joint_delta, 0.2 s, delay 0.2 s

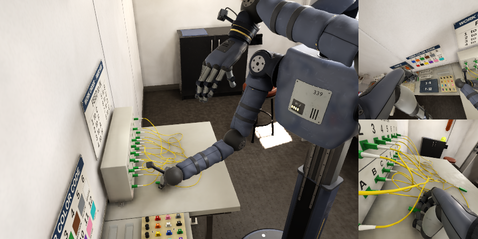R joints 19 1 0 68 -41 -100 144, 495 -378 902, 29 -33 -90, -75 -67 0, 0, tips 17 35 106, 19 55 108, 6 43 66, -10 40 59, -21 40 53. L joints 128 5 -83 94 92 -97 88, 434 -86 1470, 0 0 -100, -100 0 0, 96, tips 15 12 123, 21 -106 124, 4 -106 125, -13 -107 122, -28 -104 102. Torso joints 911. Base. Camera 863 419 1787, -44 -73 -53, -84 54 -5

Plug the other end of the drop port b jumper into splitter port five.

R449480479607481440481501t502519488i503481486m500501497r500502498l500501499 L500499500499500500499500 B500500500
